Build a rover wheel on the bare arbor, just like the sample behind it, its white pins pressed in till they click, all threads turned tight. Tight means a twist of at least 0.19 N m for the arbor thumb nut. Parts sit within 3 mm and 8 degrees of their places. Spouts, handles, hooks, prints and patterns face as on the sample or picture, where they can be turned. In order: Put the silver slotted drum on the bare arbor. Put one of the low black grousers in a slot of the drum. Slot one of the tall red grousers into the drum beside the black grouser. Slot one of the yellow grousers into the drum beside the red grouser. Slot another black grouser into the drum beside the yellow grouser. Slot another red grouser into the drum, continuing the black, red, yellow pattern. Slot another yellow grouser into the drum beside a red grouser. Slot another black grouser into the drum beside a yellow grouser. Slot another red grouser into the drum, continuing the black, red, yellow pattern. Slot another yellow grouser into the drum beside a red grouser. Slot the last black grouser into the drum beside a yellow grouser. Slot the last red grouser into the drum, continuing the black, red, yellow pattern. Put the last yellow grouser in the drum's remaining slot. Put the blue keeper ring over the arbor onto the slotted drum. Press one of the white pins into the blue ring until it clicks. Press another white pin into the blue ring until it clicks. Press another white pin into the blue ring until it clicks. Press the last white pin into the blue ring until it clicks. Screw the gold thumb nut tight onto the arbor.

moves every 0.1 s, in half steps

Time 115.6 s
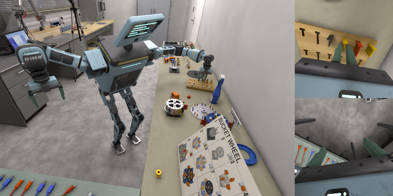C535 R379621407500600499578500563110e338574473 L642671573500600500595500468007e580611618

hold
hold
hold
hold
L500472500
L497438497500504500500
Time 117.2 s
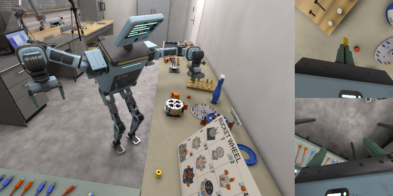C535 R379621407500600499578500563110e338574472 L598650530500600500514500401003e585610607

L398502402500572500500e526508416
L400500404500572500500e525508404
L401500403500572503500e520508395
L401500403500572503500e513508383
L401500403500570500500e504504380
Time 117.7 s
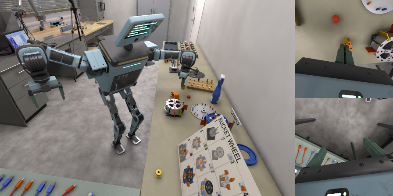C535 R379621407500600499578500563110e338574473 L571650504499600500448500415003e591612580

L400502404500570500500e492504371
L400500404498570501500e483494376
L405502410498568501500e475480385
L427508431500554500500e475484410
L453514453500534500500e479498440
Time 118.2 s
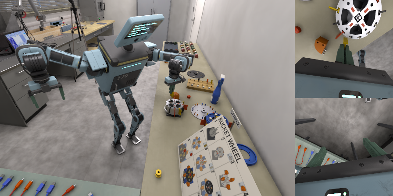C535 R378621406500600499578500563110e338574472 L547652481500600501409500458003e586610548

L478512477498516501500
L494504492
hold
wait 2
L500502503
L500504503
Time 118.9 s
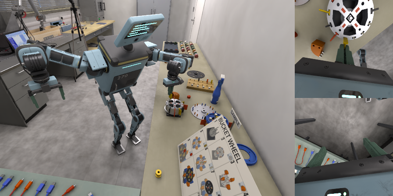C535 R379621406500600499578500563110e338574473 L545653480499600500408499462003e585611544

L500506500
L500508500
L500510500
L500512500
L500512500
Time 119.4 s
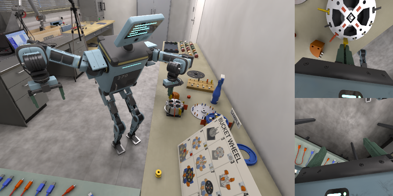C535 R379621406500600499578500563110e338574473 L545655480499600501408499462003e585612545

L500512500
L500510500
L500510500
L500510500
L500512500
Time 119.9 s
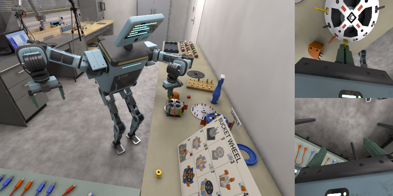C535 R379621407500600499578500563110e338574473 L545658480499600501408499462003e585614545

L500510500
L500510500
L500510500
L500512500
L500512500
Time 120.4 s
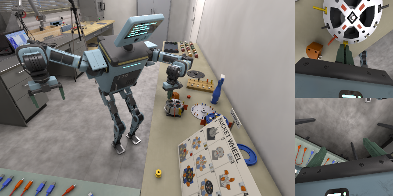C535 R379621407500600499578500563110e338574473 L545661480499600501408499462003e585615545

L500510500
L500510500
L500510500
L500512500
L500510500
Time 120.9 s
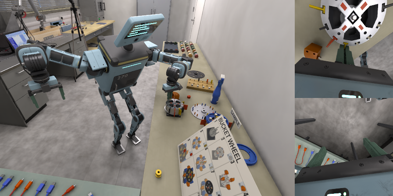C535 R379621407500600499578500563110e338574473 L545664480499600500408499462003e585617545

L500506500
hold
hold
L500500500
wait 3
L500500500500500500510
hold
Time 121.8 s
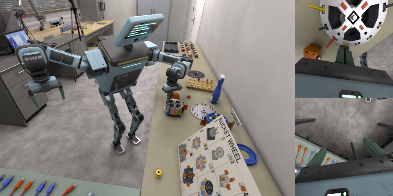C535 R379621407500600499578500563110e338574473 L545664480499600500408499462010e585617545

hold
hold
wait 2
L504478505500498500500
L511456514500490500500
L540460545499468498500
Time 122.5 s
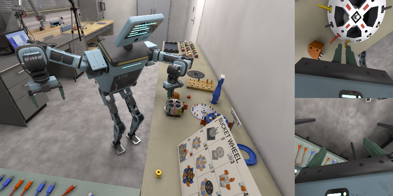C535 R379621406500600499578500563110e338574473 L547659482499600500410499456013e586615547

L571478576500446500511
L586490595500434500500
L587498596500430500500e518492625
L585500596500430500500e507490624
L586500595500432500500e497492625
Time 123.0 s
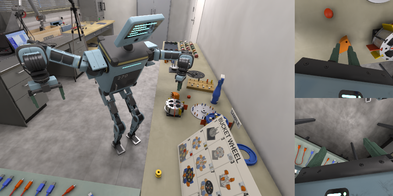C535 R379621406501600499578500563110e338574473 L570657507500600500454500411024e591613578

L589500598501432502500e487492620
L589500598501430502500e479492613
L587500596500430500500e472492604
L586500595500430500500
L587500596502430499500
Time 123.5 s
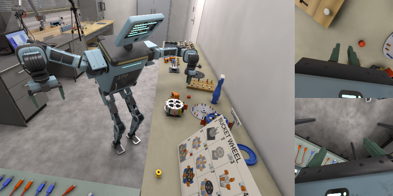C535 R379621407500600499578500563110e338574473 L594657534499600499518500402024e585611608

L586500598502432499500
L587500596500432500500
L587500596500430500500
L587500596500430500500
L586502595500432500500
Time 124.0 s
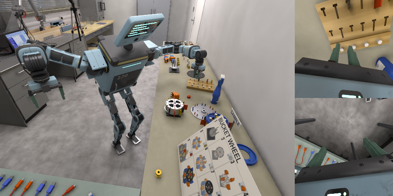C535 R379621407500600499578500563110e338574473 L618657560499600499575500434024e576608624

L582510593502434499500
L576520585502438499500
L551534556500460500500
L526544528500482500500
L509532508502494499500
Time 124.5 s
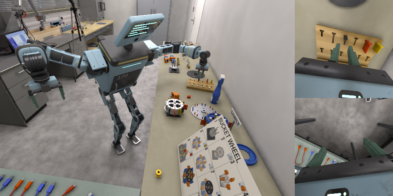C535 R379621407500600499578500563110e338574473 L632665577499600499595501468024e574608627

hold
hold
hold
L500512500500500500500
L502526499
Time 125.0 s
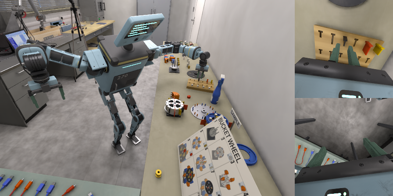C535 R379621406500600499578500563110e338574473 L633667577500600500595500468024e574608627

L502530499
L499524498
L498514501
hold
L500500500
hold
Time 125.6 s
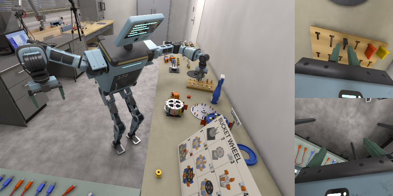C535 R379621407500600499578500563110e338574473 L632671576500600500595500468024e574608626

L500500500500500500476
hold
hold
L500500500
hold
hold
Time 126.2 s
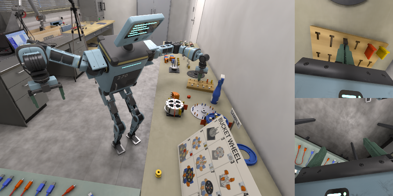C535 R379621406500600499578500563110e338574473 L632671576500600500595500468003e574608626

L500474500
L497442497500502500500
L484414484500508500500
L468406464500518500500
L443430438500532500500
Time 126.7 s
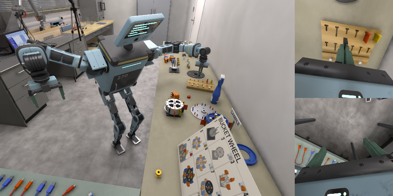C535 R379621407500600499578500563110e338574473 L628653571500600499591499459003e574607627

L423466416501544502500
L414490405501550502500
L411498402500552500500
L410500403498552501500
L410502403500550503500
